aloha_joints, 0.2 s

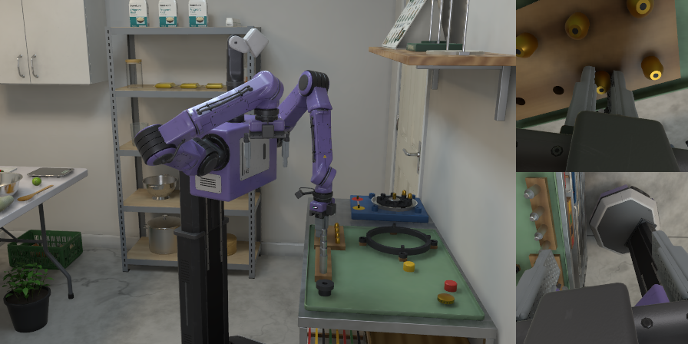R joints 152 73 67 120 65 146 -134, 345 -295 359, 0 0 -100, -81 -59 0, 94. L joints 141 -11 30 119 -19 -29 57, 369 52 35, -1 0 -100, -10 -100 0, 16. Torso joints 758. Base. Camera 1060 -1536 705, -50 83 -25, 86 51 0
[2.465, -0.190, 0.529, 2.080, -0.338, -0.502, 0.986, 0.17, 2.645, 1.269, 1.169, 2.099, 1.139, 2.555, -2.346, 1.00, 0.758, 0.000, 0.000, 0.000]

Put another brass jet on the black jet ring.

[2.487, -0.174, 0.539, 2.088, -0.327, -0.525, 0.987, 0.00, 2.645, 1.269, 1.169, 2.099, 1.139, 2.556, -2.346, 1.00, 0.758, 0.000, 0.000, 0.000]
